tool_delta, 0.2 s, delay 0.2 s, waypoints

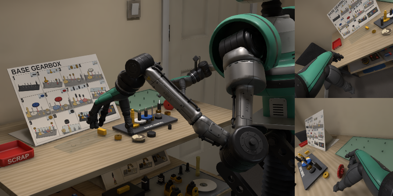R 108 521 1817, -34 60 -72, -91 0 43, 70, tips 15 -12 123, 15 103 125, 6 43 74, -10 40 65, -22 39 59. L -94 406 1099, 0 100 0, 80 0 -59, 96, tips 15 12 123, 21 -106 124, 4 -106 125, -13 -107 122, -28 -104 102. Base. Camera 580, 0 28 96, 100 0 0

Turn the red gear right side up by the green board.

R502500498501490499487t500513502i500493501m500500500r500500500l500500500 L500500500 B500500500
